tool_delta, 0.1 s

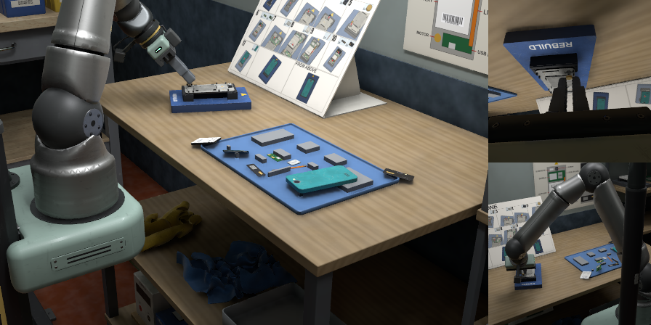R -129 468 1504, 64 77 8, -14 1 99, 7. Camera 531, 0 42 91, 100 0 0

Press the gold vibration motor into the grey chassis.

R500500501500500500498
